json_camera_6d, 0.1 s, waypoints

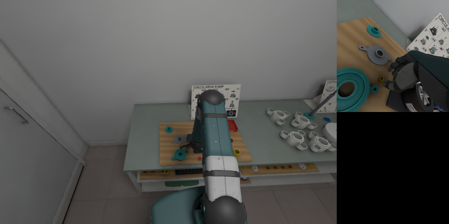R 152 241 1049, 0 69 73, 4 -73 68, 27, tips 15 26 125, 24 68 126, 6 67 125. Camera 1739, 0 -68 -73
{"arm": {"position": [0.152, 0.241, 1.049], "rotation": [-0.999, -0.027, 0.028, 0.039, -0.728, 0.685], "gripper": 0.027, "thumb": [0.015, 0.026, 0.125], "index": [0.024, 0.068, 0.126], "middle": [0.006, 0.067, 0.125]}}

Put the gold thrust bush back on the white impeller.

{"arm": {"position": [0.153, 0.252, 1.060], "rotation": [-1.000, -0.015, 0.012, 0.019, -0.728, 0.685], "gripper": 0.027, "thumb": [0.015, 0.026, 0.124], "index": [0.024, 0.068, 0.126], "middle": [0.006, 0.068, 0.125]}}
